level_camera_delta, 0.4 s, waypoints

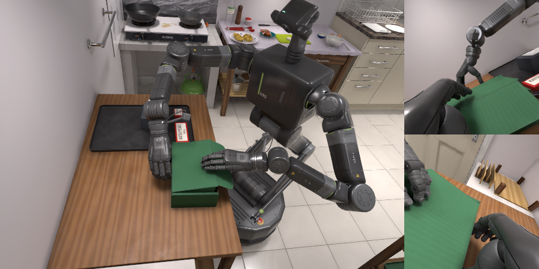R -50 737 603, 20 98 1, 2 0 -100, 61, tips 14 9 124, 20 85 125, 4 84 125, -13 85 121, -28 87 109. L 124 708 612, -53 82 23, 85 53 7, 96, tips 14 15 122, 21 -101 126, 4 -107 125, -12 -107 122, -28 -104 103. Base. Camera 801, 7 68 73, 100 -10 0

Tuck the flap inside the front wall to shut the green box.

R503500500500500500501t503500500i501501500m500500500r500500500l500500500 L459471496501500487491t501492502i500496498r500500500l500500500
